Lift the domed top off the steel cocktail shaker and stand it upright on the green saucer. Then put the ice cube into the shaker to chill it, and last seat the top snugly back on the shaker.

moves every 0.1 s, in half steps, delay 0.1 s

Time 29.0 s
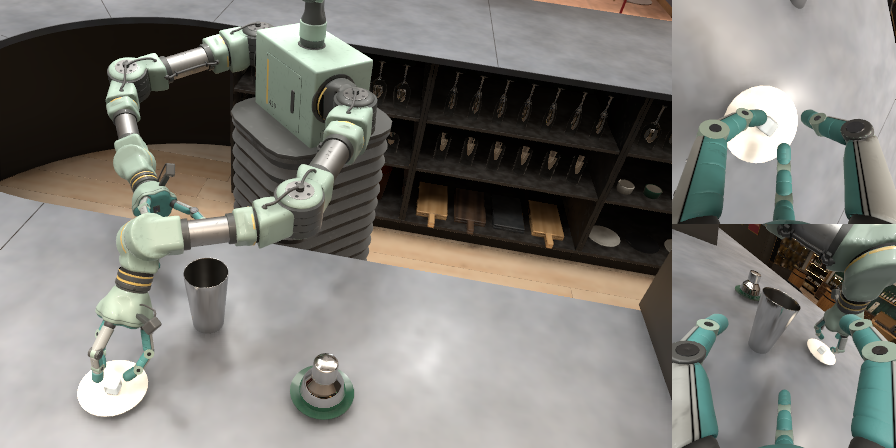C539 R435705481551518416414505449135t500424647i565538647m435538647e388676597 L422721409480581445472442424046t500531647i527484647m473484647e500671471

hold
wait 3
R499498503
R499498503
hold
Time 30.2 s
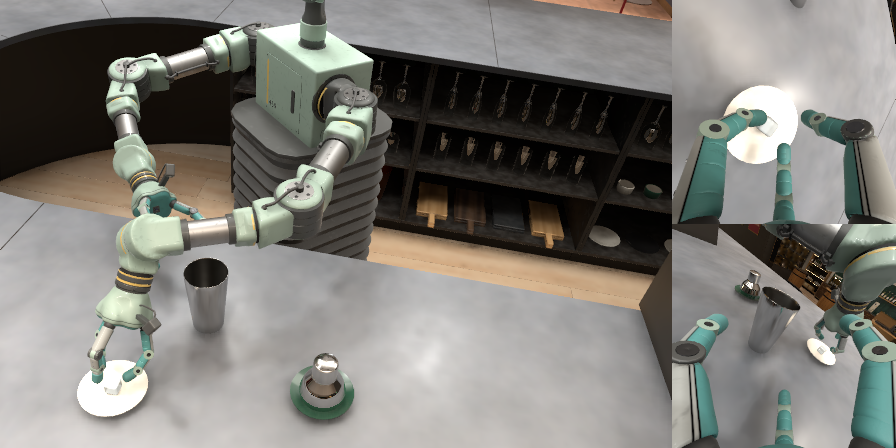C539 R435706481551518416414505449135t500424647i565538647m435538647e388676597 L423722409480581445472442424046t500531647i527484647m473484647e499671471

L499524503
L499524503
L499522503
L500518504t500495500i496502500m504502500
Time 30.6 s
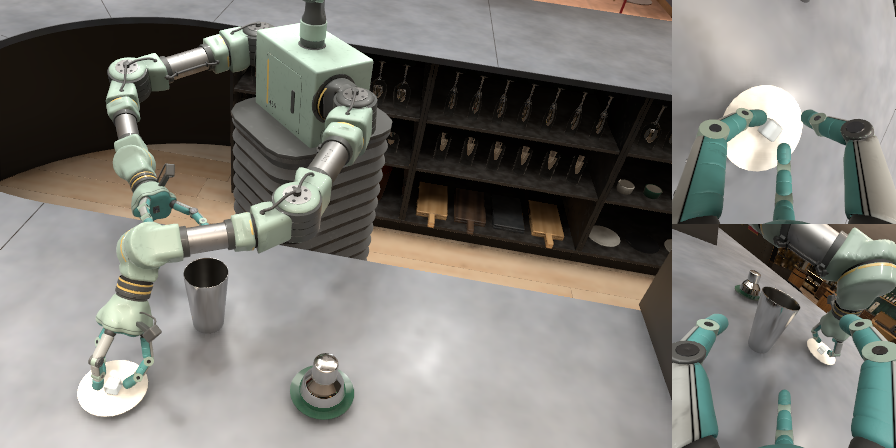C539 R435706481551518416414505449135t500424647i565538647m435538647e388676597 L422726409480581445472441424046t500531647i527484647m473484647e499674472

L502512504t500488500i490506500m510506500
L503506505t500488500i489506500m511506500
L502502504t500497499i496503499m504503499
Lt500494497i492505496m508505496
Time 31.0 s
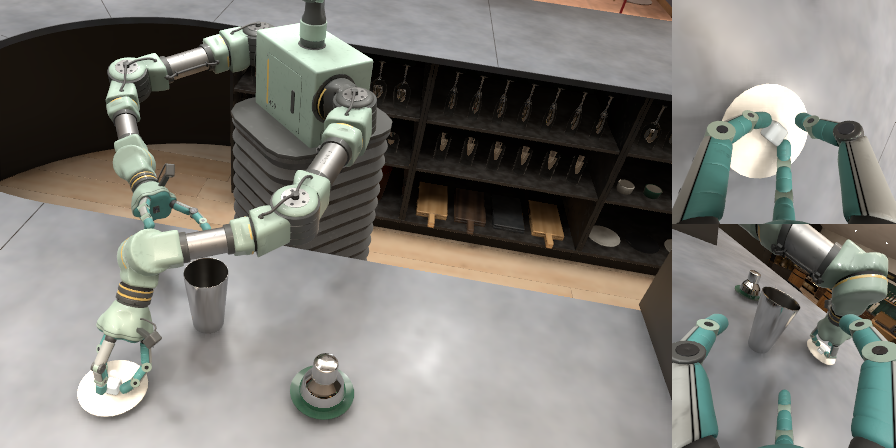C539 R435706481551518416414505449135t500424647i565538647m435538647e388676597 L422729409480581445472441424026t500520647i519489647m481489647e498675472

Lt500492496i488506494m512506494
Lt500494498i491504496m509504496
Lt500496499i490504496m510504496
Lt500498499i489503495m511503495
